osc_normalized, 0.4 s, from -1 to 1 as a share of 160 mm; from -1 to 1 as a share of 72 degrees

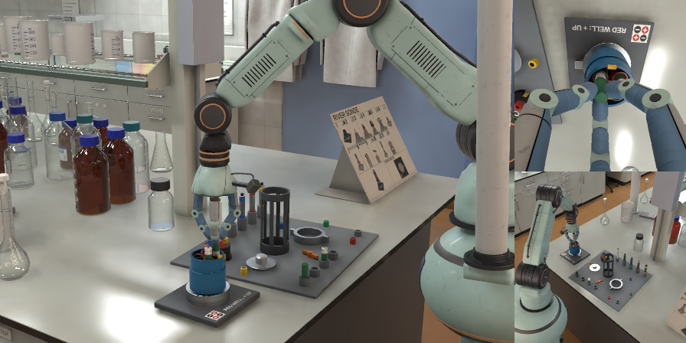R 452 287 954, -1 0 -100, 44 90 0, 9, tips 0 -12 146, 12 7 146, -10 6 146. Base. Camera -303 1311 1446, 52 -81 -27, -84 -54 1

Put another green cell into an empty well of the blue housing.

[0.000, -0.002, -0.106, 0.000, 0.000, 0.000, 1.00, 0.000, 0.000, 0.000, 0.000, 0.000, 0.000, 0.000, 0.000, 0.000, 0.000, 0.000, 0.000]
